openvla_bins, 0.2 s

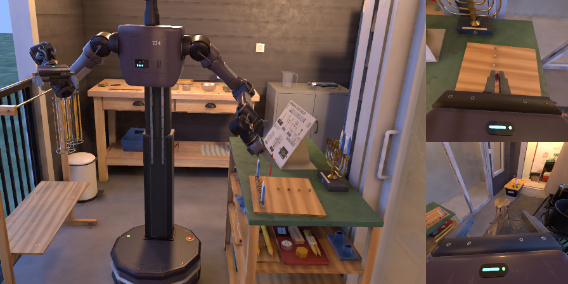R -563 -207 1365, 51 59 -62, -82 13 -55, 110. L 250 79 1565, 68 70 22, -3 33 -94, 8. Base. Camera 725, 4 -94 -33

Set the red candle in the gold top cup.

129 128 128 128 128 128 255 161 109 135 128 127 128 12 128 128 128
